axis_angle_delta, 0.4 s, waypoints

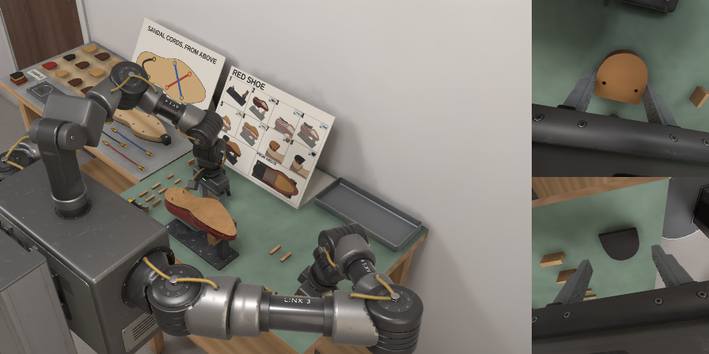R 409 -311 873, 0 31 -95, -100 0 0, 82. L 566 152 817, 0 0 -100, 9 100 0, 62. Camera -370 -816 2063, 59 48 -65, 64 -77 1

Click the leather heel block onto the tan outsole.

right position: 0.0 0.0 0.0
left position: -0.4 0.1 4.8; rotation: -0.01 0.00 -1.00 3.0; gripper: 5.2
